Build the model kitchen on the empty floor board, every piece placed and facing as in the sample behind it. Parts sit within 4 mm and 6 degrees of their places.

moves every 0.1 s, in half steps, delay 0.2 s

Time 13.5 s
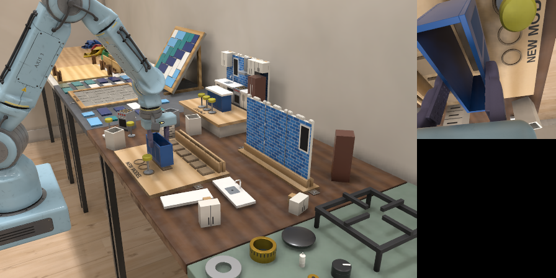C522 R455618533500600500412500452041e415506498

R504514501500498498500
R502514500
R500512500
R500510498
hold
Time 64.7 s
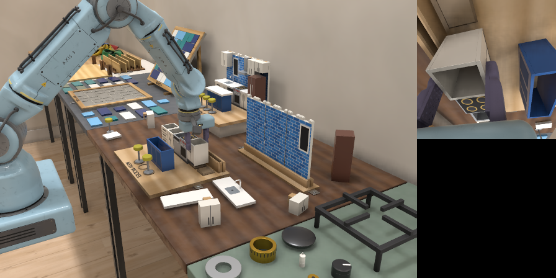C522 R485618526500600500412500452049e445508487

R501508504498500500500
R500514506
R500516506498500500500
R500514502
R500512500
R500510500
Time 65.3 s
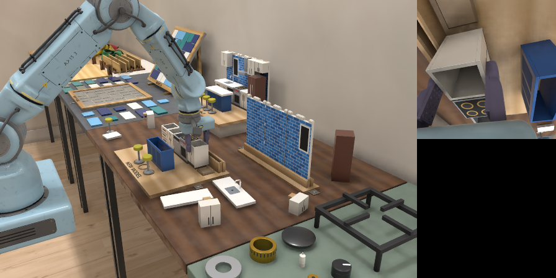C522 R485621527500600499412500452049e446510489

hold
R500502500
hold
hold
R500502500500500500510
hold
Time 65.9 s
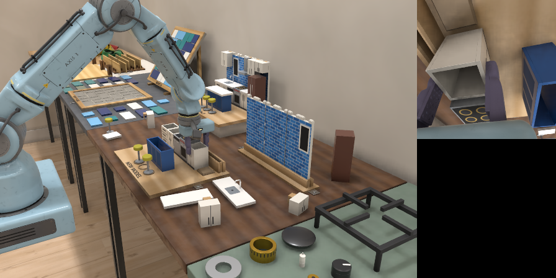C522 R485622527501600499412500452049e446511489

hold
hold
hold
hold
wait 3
R497498497
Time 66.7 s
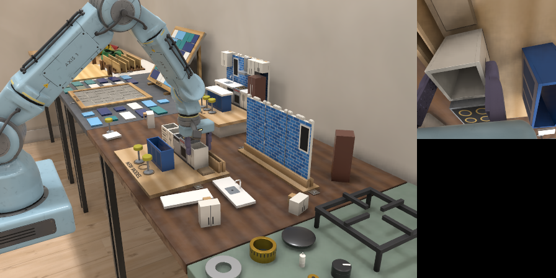C522 R485623527501600499412500452059e446511489

R497488497
R498470500
R500460498
R503458495
R514468477
R530484448
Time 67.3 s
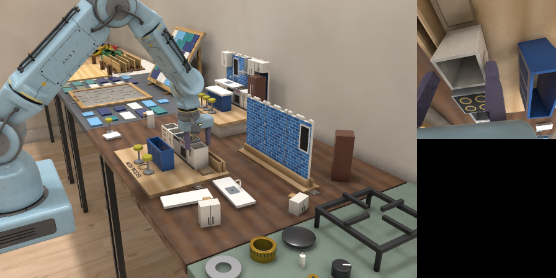C522 R485617526501600499412500452059e444508488

R545500421500500500512
R553510404500502500500
R559516397502506500500
R562524394502508500500
R561528398500508500500
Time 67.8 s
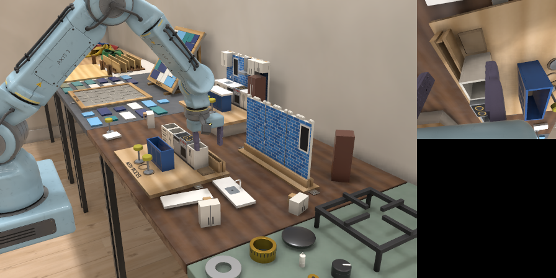C522 R494614511501600499412500452071e446506477

R556528407500508500500
R543526428502506500500
R525526459500504500500
R510520484
hold
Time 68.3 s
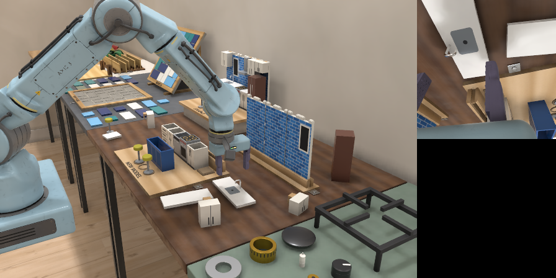C522 R508621485500600500409500459071e454514462

R500502498
hold
hold
R496524507
R493550513502500500500
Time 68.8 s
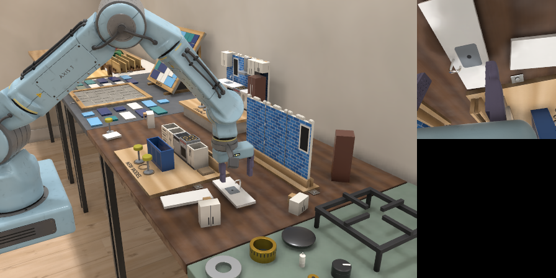C522 R510623483500600500409500459071e455516461

R493564511
R494560507
R499536504
R505510503500500500482
hold
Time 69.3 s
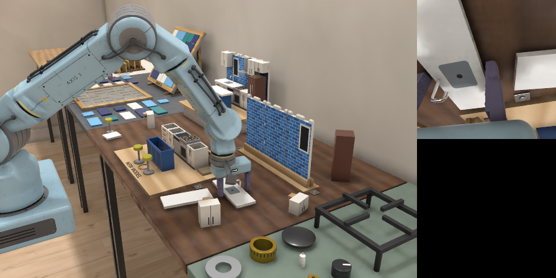C522 R508636485500600501409500459071e460522463

hold
hold
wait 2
R500496500500500500493
R500480500500500500504
R500460502
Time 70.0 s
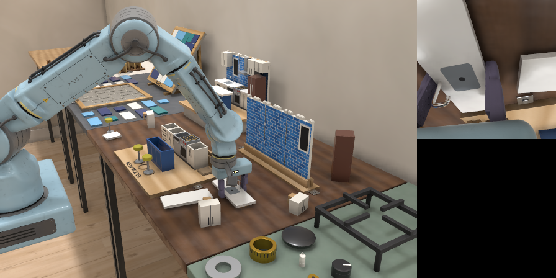C522 R509637485500600500409500459058e461524464

R492430515
R482406531
R464412559500498500500
R449430586500496500500
R440442607
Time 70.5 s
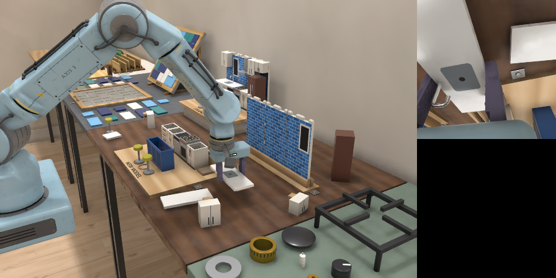C522 R507622489500600501409500459057e454514464

R437448610500496500500
R438458608500496502500
R435468609500496502500
R434488613
R432506615500496500500
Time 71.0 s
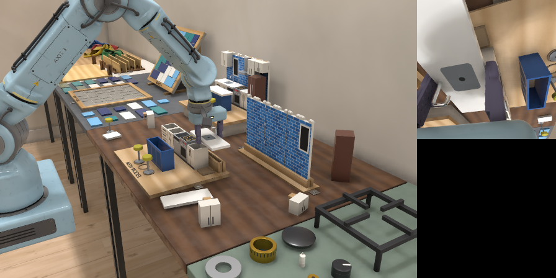C522 R492607515500600500410500456057e442503478

R434518615
R434522615500496500500
R439524604
R449522586500498498500
R467524558500498500500
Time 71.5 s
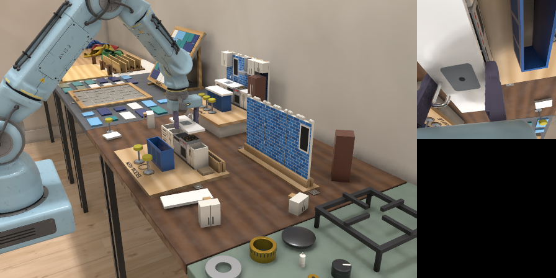C522 R474608547499600500412499453057e437505497

R484524531500498500500
R496518509
hold
hold
hold
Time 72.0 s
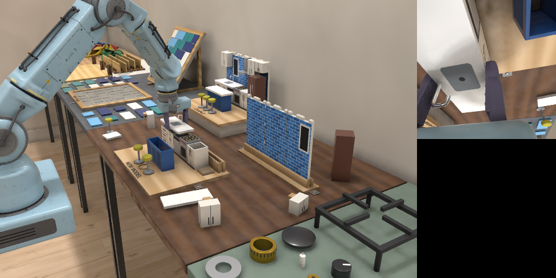C522 R466614561500600500412500452057e436510507

R500506500502500499500
R500514500
R502516500
R502516500
R500512500
R500508498
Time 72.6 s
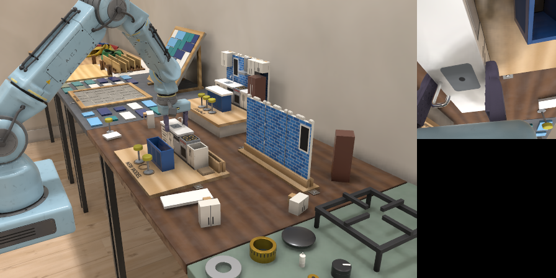C522 R466617561500600501412501452057e436511508

hold
R500502500
R500502500
hold
R500502500500500500510
hold
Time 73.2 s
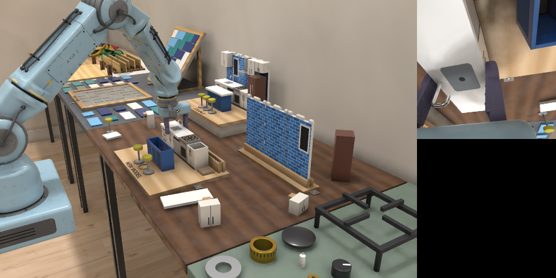C522 R466618561501600501412501452057e437512508

hold
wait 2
R498498500
R497494497
R497480497
R498462500
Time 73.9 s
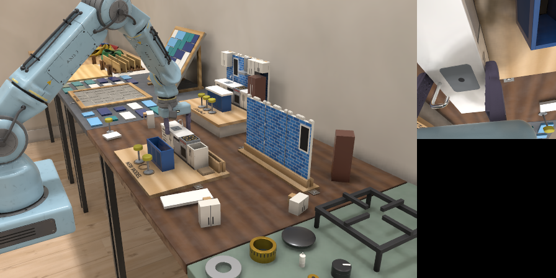C522 R466618561500600501412501452067e437512508

R495434503
R486418505500500500504
R462432511
R437466519
R422496530500498502500
